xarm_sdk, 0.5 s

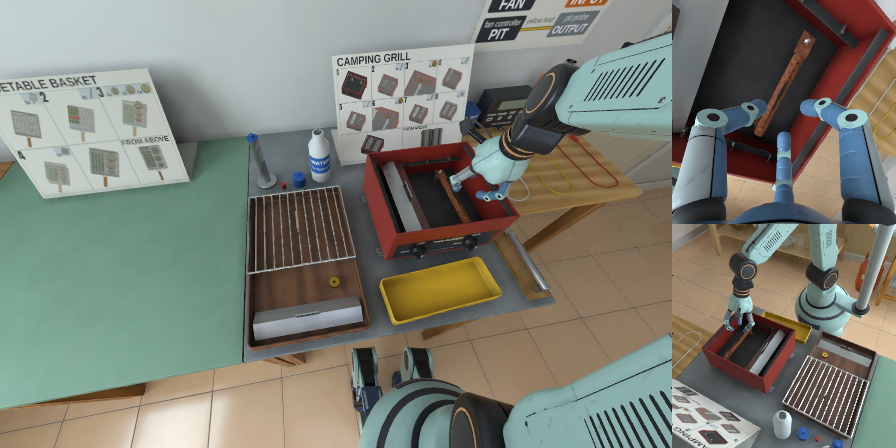R 425 -102 153, 28 -2 -96, 16 -98 7, 44, tips 0 -30 147, 26 15 146, -26 15 147. Base. Head 0 57. Camera 46 210 576, 54 0 -84, 0 -100 0
arm.set_servo_cartesian([425.0, -102.0, 153.0, 175.7, -15.9, 10.5])
arm.set_gripper_position(265)
arm.move_thumb(0.0, -30.5, 146.7)
arm.move_index(26.1, 14.9, 146.4)
arm.move_middle(-25.7, 15.2, 146.6)
base.move(0.0, 0.0, 0.0)
head.move(-0.1, 57.4)

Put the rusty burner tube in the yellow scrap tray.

arm.set_servo_cartesian([440.3, -104.7, 100.9, 175.8, -15.8, 10.5])
arm.move_thumb(0.0, -30.6, 146.7)
arm.move_index(26.2, 14.9, 146.3)
arm.move_middle(-25.8, 15.1, 146.6)
